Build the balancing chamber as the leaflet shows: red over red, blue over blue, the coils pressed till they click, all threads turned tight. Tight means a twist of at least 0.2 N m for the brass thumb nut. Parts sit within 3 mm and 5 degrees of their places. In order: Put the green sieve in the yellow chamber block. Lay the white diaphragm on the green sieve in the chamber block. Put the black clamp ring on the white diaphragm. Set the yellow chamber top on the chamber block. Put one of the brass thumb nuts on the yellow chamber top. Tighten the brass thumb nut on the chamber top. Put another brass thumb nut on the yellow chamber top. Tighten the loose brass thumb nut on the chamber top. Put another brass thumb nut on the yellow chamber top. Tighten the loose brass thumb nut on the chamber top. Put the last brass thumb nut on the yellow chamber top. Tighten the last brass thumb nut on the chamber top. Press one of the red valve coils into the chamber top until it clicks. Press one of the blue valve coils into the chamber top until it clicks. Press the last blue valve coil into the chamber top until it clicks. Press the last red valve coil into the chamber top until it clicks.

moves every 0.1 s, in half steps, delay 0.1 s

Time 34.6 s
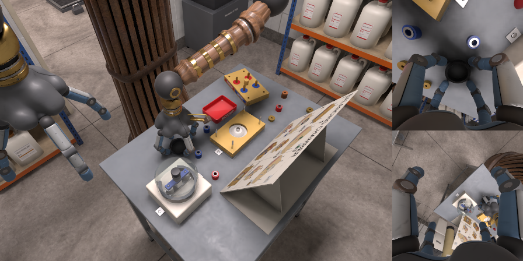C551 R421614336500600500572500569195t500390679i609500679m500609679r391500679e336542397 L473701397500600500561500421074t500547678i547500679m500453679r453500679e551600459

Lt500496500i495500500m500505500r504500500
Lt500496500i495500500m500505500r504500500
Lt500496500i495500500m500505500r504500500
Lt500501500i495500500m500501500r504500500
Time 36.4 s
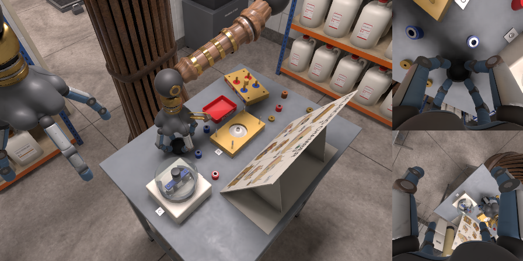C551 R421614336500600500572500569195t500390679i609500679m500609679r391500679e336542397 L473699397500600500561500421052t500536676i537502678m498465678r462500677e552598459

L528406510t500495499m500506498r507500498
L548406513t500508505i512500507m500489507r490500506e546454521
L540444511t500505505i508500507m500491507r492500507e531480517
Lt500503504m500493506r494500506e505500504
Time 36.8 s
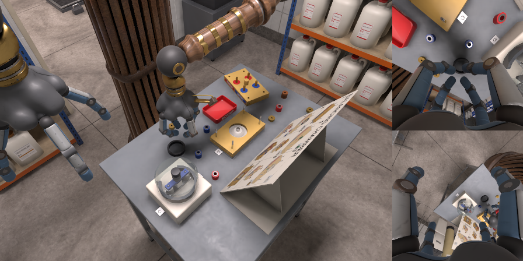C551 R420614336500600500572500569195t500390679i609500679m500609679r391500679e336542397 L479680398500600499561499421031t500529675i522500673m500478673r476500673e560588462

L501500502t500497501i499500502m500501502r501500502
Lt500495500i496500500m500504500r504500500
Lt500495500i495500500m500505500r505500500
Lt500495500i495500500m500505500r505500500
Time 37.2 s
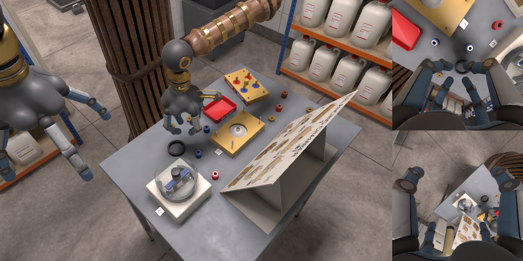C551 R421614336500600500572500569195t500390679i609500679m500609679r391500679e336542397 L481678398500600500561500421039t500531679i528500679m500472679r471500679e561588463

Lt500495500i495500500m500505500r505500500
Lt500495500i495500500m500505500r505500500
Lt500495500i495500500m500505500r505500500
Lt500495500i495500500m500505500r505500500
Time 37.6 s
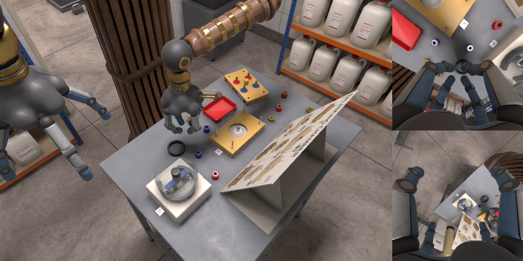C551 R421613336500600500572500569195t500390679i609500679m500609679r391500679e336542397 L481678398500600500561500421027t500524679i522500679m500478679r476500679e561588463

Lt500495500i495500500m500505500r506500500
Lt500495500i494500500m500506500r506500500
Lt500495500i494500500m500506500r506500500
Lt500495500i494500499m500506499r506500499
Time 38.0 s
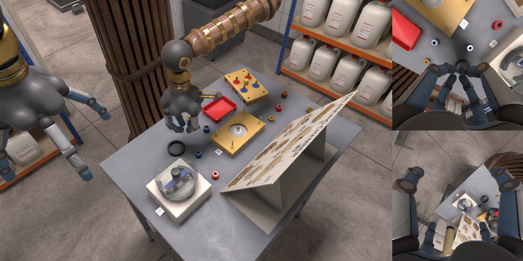C551 R421614336500600500572500569195t500390679i609500679m500609679r391500679e336542397 L481678398500600500561500421017t500519679i517500679m500483679r482500679e561588463

Lt500495500i494500499m500506499r506500499
Lt500495500i494500500m500506500r506500500
Lt500495500i494500500m500506500r506500500
Lt500500499i501500499m500500499r500500499
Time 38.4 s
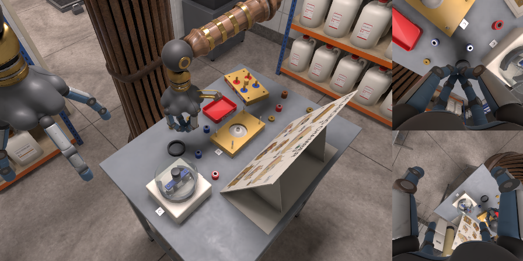C551 R421614336500600500572500569195t500390679i609500679m500609679r391500679e336542397 L481678398500600500561500421006t500513679i512500680m500488680r487500679e561588463

L499494502t500506499i507500498m500493498r494500498
L499490502t500512499i513500498m500488498r488500498
L495484503t500515499i517500499m500483499r483500499
L491478502t500517500i519500500m500481500r481500500
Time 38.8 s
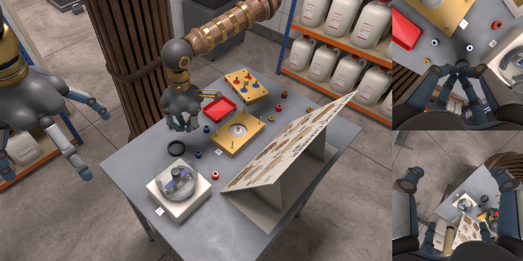C551 R421614336500600500572500569195t500390679i609500679m500609679r391500679e336542397 L481677398500600500561500421015t500518679i516500679m500484679r484500679e561587463

L474486495t500517500i519500501m500480501r481500501
L456500488t500518500i519500500m500481500r481500500
L456524488t500514500i516500500m500484500r484500500
L471546492t500509500
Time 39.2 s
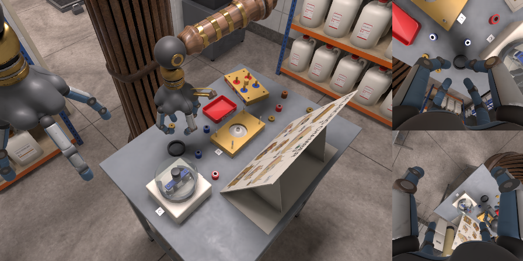C551 R421613336500600500572500569195t500390679i609500679m500609679r391500679e336542397 L475675396500600500561500421059t500540679i539500679m500461679r462500679e556586460

L484560498
L492560500
L498552501
L497540503
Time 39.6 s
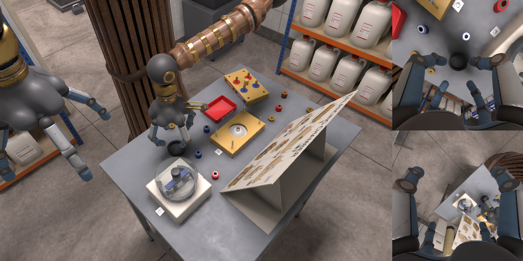C551 R421614336500600500572500569195t500390679i609500679m500609679r391500679e336541396 L471687395500600500561500421078t500549679i549500679m500451679r451500679e551593458

L499530504
L499518502
L499508502
hold
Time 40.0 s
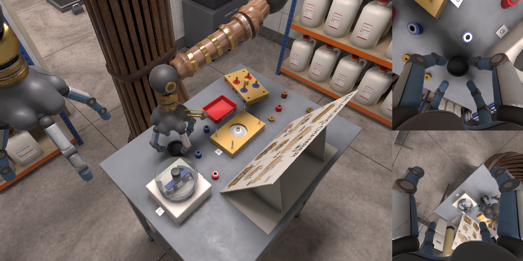C551 R421614336500600500572500569195t500390679i609500679m500609679r391500679e336542397 L470694394500600500561500421078t500549679i549500679m500451679r451500679e549597458

hold
hold
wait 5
L501496504
hold
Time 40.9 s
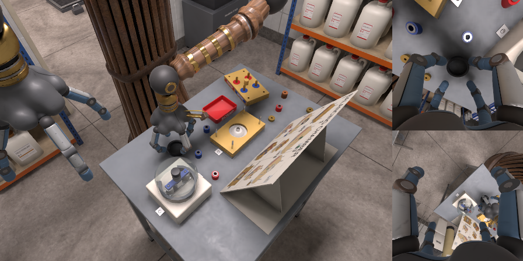C551 R421614336500600500572500569195t500390679i609500679m500609679r391500679e336542397 L470694394500600500561500421078t500549679i549500679m500451679r451500679e549597458

L501498504
hold
hold
L499510502
L499520502
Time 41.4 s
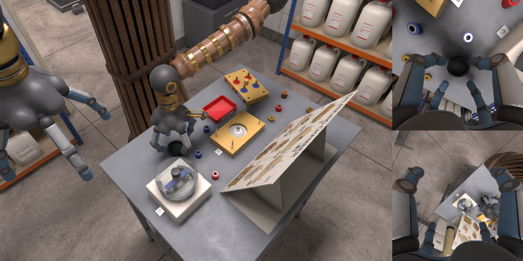C551 R421614336500600500572500569195t500390679i609500679m500609679r391500679e336542397 L471695395500600500561500421078t500549679i549500679m500451679r451500679e550597458

L499524502
L502524501
L501518502
L499510504
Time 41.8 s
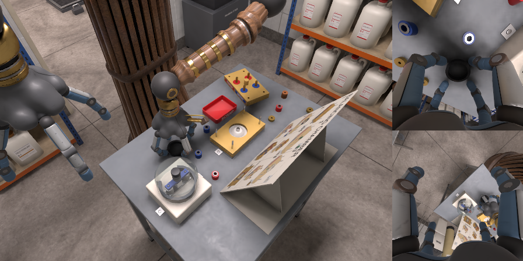C551 R421614336500600500572500569195t500390679i609500679m500609679r391500679e336542397 L471700394500600500561500421078t500549679i549500679m500451679r451500679e549600458

hold
L499500502
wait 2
Lt500497500i498500500m500503500r502500500
Lt500495500i495500500m500505500r504500500
Lt500495500r504500500
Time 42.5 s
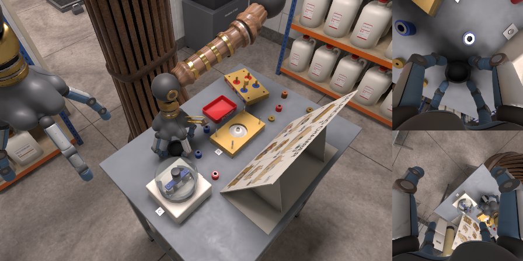C551 R421614336500600500572500569195t500390679i609500679m500609679r391500679e336542397 L471701394500600500561500421077t500548679i549500679m500452679r451500679e548601458

Lt500495500i495500500m500505500r504500500
Lt500495500i495500500m500505500r504500500
Lt500495500i495500500m500505500r504500500
Lt500495500i495500500m500505500r504500500
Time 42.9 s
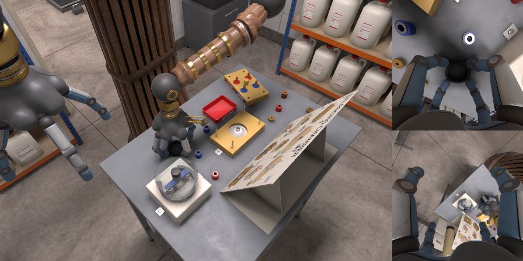C551 R421614336500600500572500569195t500390679i609500679m500609679r391500679e336542397 L471701394500600500561500421064t500542679i543500679m500458679r456500679e548601458

Lt500500499i495500500m500500499r504500500
Lt500497499i497500499m500504499r503500499
Lt500491497i490500496m500512496r510500496
Lt500486495i483500493m500519493r517500493
Lt500486494i481500492m500521492r519500492
Lr518500493
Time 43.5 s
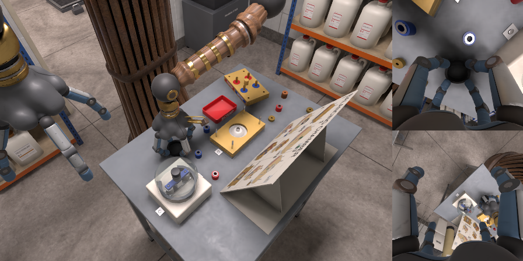C551 R421614336500600500572500569195t500390679i609500679m500609679r391500679e336542397 L471701394500600500561500421059t500538679i539500678m500460679r460500678e548601458

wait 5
L501496504
L501490504
L499480502
L501458502
L507434504
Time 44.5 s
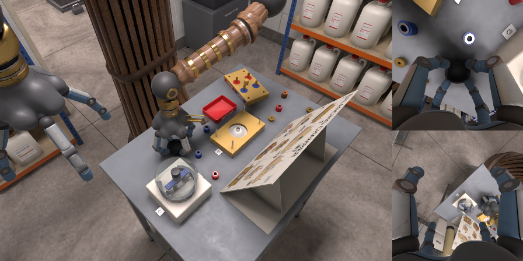C551 R421614336500600500572500569195t500390679i609500679m500609679r391500679e336542397 L471699394500600500561500421059t500538678i539500678m500460679r460500678e549600458

L523412506
L540400513
L567410519
L591430523
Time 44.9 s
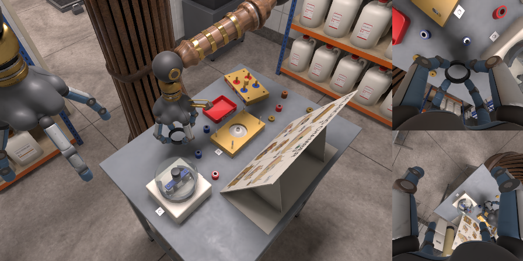C551 R420614336500600500572500569195t500390679i609500679m500609679r391500679e336542397 L476681396500600499561499421059t500538678i539500678m500460679r460500678e556589460

L608456528
L614478530
L617496528
L614510530
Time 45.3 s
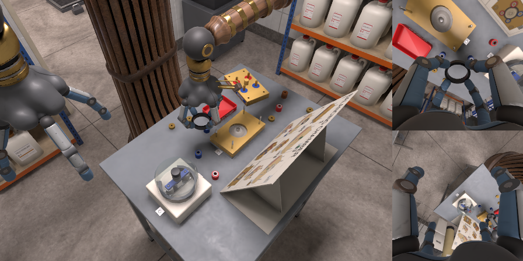C551 R421614336500600500572500569195t500390679i609500679m500609679r391500679e336542397 L498671401500600499561499421059t500538678i539500678m500460679r460500678e574582472

L608530528e555518563
L599548525e543530555
L571558520
L540558513
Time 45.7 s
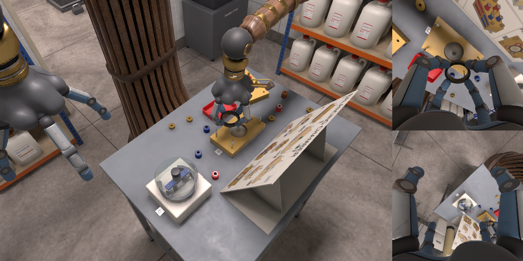C551 R421614336500600500572500569195t500390679i609500679m500609679r391500679e335542397 L523677407499600500561500421059t500538678i539500678m500460679r460500678e587585487

L515548506
L503530503
L499514504t500487495i482499492r517501493
hold
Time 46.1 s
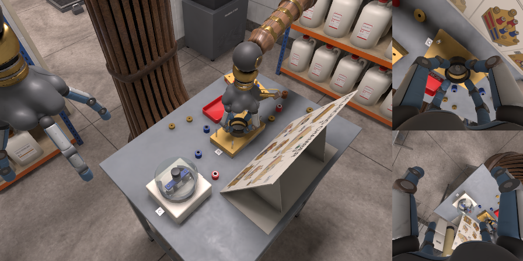C551 R421614336500600500572500569195t500390679i609500679m500609679r391500679e335542397 L528688408500600500561500421059t500538678i539500678m500460679r460500678e588591490

hold
hold
hold
hold
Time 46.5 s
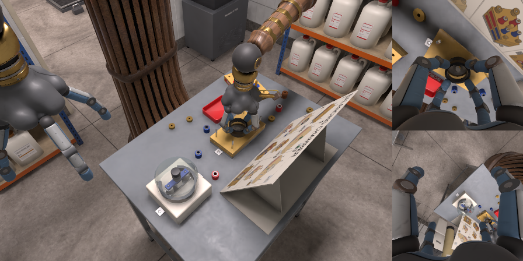C551 R421614336500600500572500569195t500390679i609500679m500609679r391500679e335542397 L528689408500600500561500421059t500538678i538500678m500460679r460500678e588591490

L499496502
hold
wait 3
L501508502500500494500
L501518502499500487500
